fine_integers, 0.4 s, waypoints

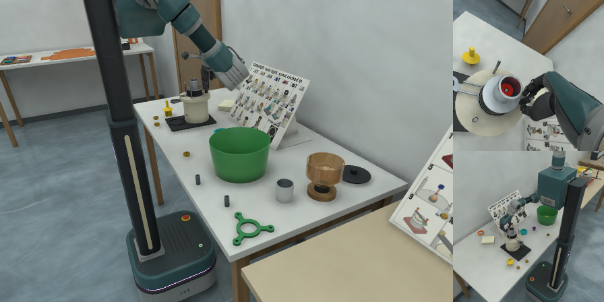R 333 206 908, -1 -1 -100, 32 95 -1, 16, tips 15 30 124, 24 62 126, 7 60 125, -10 43 56, -22 41 51. Base. Camera -179 -1136 1333, 36 80 -48, 90 -43 -4
33339,20584,90834,-5110,-30950,100,1645,1500,2967,12450,2436,6194,12583,651,6031,12491,-1006,4274,5625,-2185,4133,5116,0,0,0

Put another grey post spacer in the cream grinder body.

33359,20569,90865,-5116,-30950,95,2541,1500,2667,12450,2336,6728,12582,648,6646,12500,-1000,3931,6291,-2085,3933,5616,2,-1,-1
